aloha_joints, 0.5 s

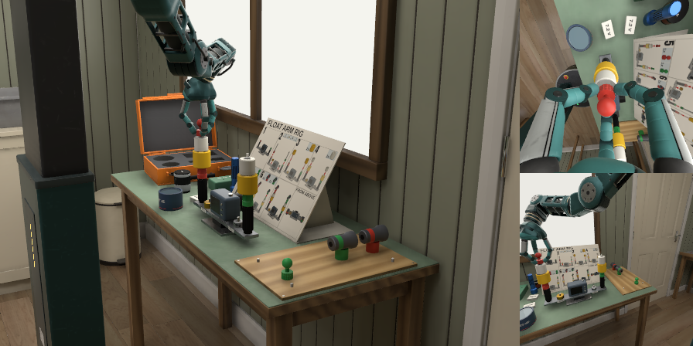R joints -46 41 55 40 -98 90, 387 413 251, 1 -1 -100, 77 -63 1, 27, tips 0 -22 151, 19 11 151, -18 11 151. Torso joints 836. Base. Camera -345 -1297 635, 46 85 -27, 88 -48 0
[-0.800, 0.723, 0.956, 0.691, -1.709, 1.577, 0.18, 0.000, -0.022, 0.151, 0.019, 0.011, 0.151, -0.018, 0.011, 0.151, 0.836, 0.000, 0.000, 0.000]

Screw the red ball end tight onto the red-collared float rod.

[-0.814, 0.873, 0.652, 0.627, -1.840, 1.154, 0.10, 0.000, -0.015, 0.148, 0.007, 0.004, 0.146, -0.007, 0.004, 0.146, 0.836, 0.000, 0.000, 0.000]
